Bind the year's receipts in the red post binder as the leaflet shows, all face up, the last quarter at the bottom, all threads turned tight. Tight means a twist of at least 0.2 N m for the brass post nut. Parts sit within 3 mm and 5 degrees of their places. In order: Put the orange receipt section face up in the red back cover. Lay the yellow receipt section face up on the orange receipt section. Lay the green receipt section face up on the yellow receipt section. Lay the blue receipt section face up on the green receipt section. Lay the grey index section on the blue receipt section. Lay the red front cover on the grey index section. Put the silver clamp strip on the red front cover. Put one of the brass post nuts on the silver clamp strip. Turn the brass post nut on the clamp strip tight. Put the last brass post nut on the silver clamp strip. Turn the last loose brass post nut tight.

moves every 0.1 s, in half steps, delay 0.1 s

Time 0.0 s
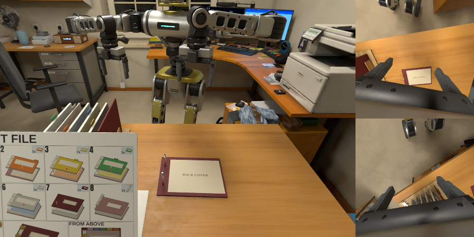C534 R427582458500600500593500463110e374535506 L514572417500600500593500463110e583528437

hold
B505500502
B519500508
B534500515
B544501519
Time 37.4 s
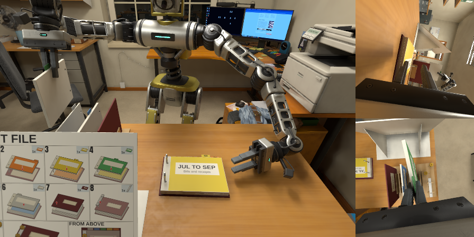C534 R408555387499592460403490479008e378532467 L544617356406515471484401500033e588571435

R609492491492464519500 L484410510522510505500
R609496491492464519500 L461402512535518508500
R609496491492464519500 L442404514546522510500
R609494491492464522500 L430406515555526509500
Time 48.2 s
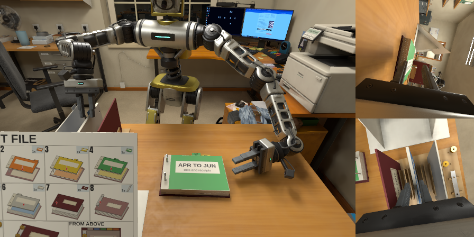C534 R419596389501593464400500496024e378553468 L544619356406515470485401500037e585574434

R501532498500500500476
R500518500
R500506500
hold
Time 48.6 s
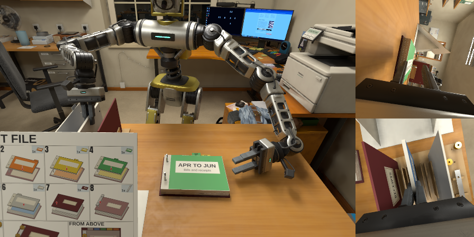C534 R419601389501593464400500496008e378554468 L544619356406515470485401500037e585574434

R500500500
R500484500
R500460500
R500424500
R502400501 L502496501498500499496
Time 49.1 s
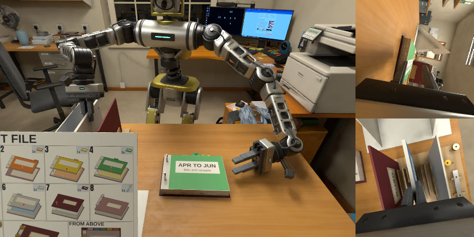C534 R419593389501594465400500496008e378551467 L544619356406515470485401500037e585574434

R501386498 L504480501
R501384498 L506460502502500501500
R511384499499496502500 L496432505510504503500
R524388499498488506500 L482410509522510505500
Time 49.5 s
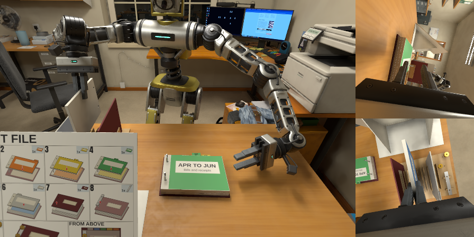C534 R420569389502593464400500495008e380540465 L544611357405515471485401498033e590569436

R552410494494474513500 L460402514536518509500
R583436488489460519500 L442406517548524511500e497458479
R605464486487450525500 L432408516553526508500
R614482485487448528500 L429406517556528505500
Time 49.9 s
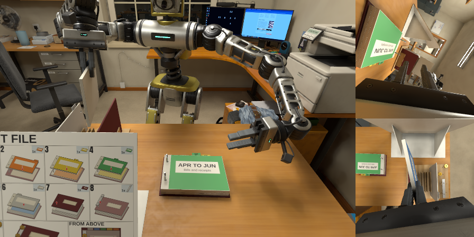C534 R436554387499591459406485470008e389531458 L533590359401514491489406469033e591560433

R615490486486446530500 L428406518557528503500
R615492486486446533500 L429408517557528500500
R615492486488448534500 L433412515555526496500
R615490486488450534500 L439418514549524494500
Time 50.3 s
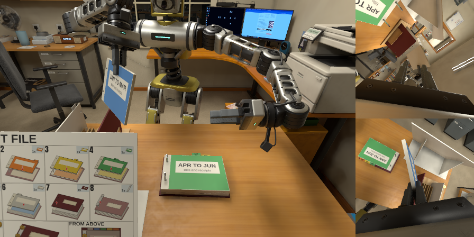C534 R461553384496586449431461439008e405526451 L518571363402512516480426436033e583554424

R611490485490452534500 L453434513539520494500
R604492488490456534500 L467454509525514495500
R580494491491466526500 L485478503513506497500
R556494495493476518500
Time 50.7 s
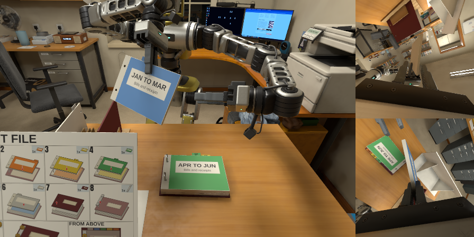C534 R482551382494581442464444426008e423522447 L511560364405511529470441425033e576551419

R527496496498488509500
L499500502
hold
R499498502498500499500
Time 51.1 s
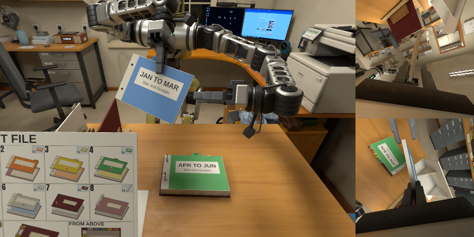C534 R486551382494580441470442424008e426521447 L511560364405511529470441425033e577551419

hold
hold
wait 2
R498500499499500502500 L489502504
L475502508
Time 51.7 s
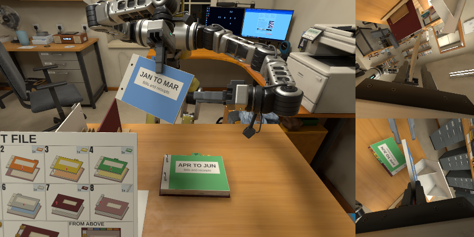C534 R486551382495580440470442425008e425521447 L511560365405511529471441425033e577551420

L461504512
R500498503 L454504514501500498500
L450506516
L452506517
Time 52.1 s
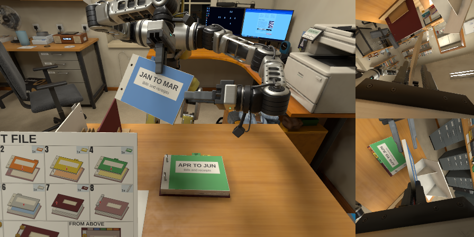C534 R486551382494580440470441425008e425521447 L502561367405511529470441425033e577552420

L460506514
L470504509500500500466
L483502504
L495500503
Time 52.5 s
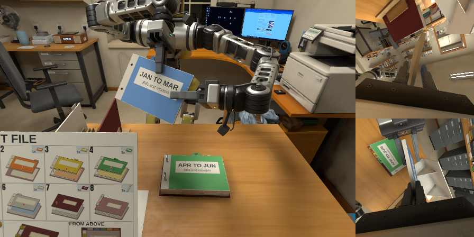C534 R485551382494580440470441425008e425521447 L494562369405511529470442425007e576552419

hold
R503500500500500500516
R501500498
hold
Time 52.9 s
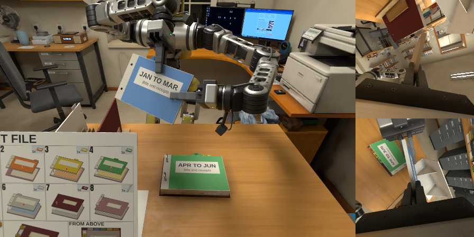C534 R486551382494580440470441425024e426521447 L494563370405511529470442425007e576552419

hold
R499498502
R501490508
R502478517
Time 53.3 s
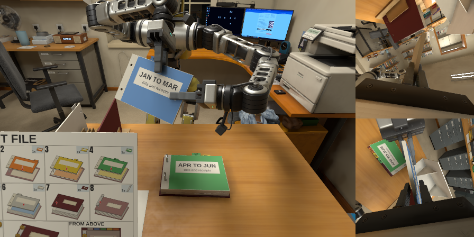C534 R486550382494580440470441425024e425520447 L494563370405512529470442425007e576552419

R504460529
R504448539 L501502498
R504442545 L511512496492496504500
R504444542 L523526491481490507500
